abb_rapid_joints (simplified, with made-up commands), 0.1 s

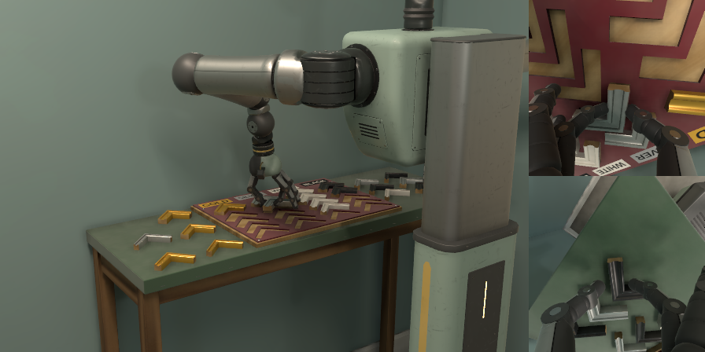R joints 94 83 -112 103 -68 0 -25, 423 -487 42, 5 8 -100, -70 72 3, 30, tips 0 -25 145, 23 103 129, 0 23 147, -23 103 129. L joints 90 27 -108 99 -64 -2 25, 513 79 42, 3 -13 -99, 72 69 -7, 20, tips 0 20 144, 23 -78 145, 0 -18 146, -23 -78 145. Torso joints 734. Base. Camera -981 1088 636, 80 -53 -28, -56 -83 -1
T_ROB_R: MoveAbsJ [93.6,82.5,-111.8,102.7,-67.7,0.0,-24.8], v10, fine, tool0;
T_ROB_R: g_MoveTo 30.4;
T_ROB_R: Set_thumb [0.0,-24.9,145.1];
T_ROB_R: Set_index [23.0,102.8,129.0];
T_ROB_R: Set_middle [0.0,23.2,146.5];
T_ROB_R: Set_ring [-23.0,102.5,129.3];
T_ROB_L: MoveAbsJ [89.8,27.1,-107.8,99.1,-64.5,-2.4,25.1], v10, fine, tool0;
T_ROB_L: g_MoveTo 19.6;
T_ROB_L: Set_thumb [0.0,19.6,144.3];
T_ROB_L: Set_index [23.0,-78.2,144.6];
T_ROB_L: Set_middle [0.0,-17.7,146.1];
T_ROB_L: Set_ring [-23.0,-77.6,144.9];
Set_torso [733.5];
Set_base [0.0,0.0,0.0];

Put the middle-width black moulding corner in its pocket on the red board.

T_ROB_R: MoveAbsJ [92.2,81.8,-112.4,101.7,-65.8,-0.1,-25.7], v80, fine, tool0;
T_ROB_R: g_MoveTo 30.6;
T_ROB_R: Set_thumb [0.0,-25.4,145.0];
T_ROB_R: Set_index [23.0,102.8,129.2];
T_ROB_R: Set_middle [0.0,23.9,146.5];
T_ROB_R: Set_ring [-23.0,102.6,129.5];
T_ROB_L: MoveAbsJ [89.2,26.9,-108.0,98.5,-64.1,-2.8,25.1], v50, fine, tool0;
T_ROB_L: g_MoveTo 4.7;
T_ROB_L: Set_thumb [0.0,-1.0,135.5];
T_ROB_L: Set_index [23.0,-77.9,144.8];
T_ROB_L: Set_middle [0.0,13.4,131.1];
T_ROB_L: Set_ring [-23.0,-77.3,145.1];
Set_base [0.1,0.0,0.0];
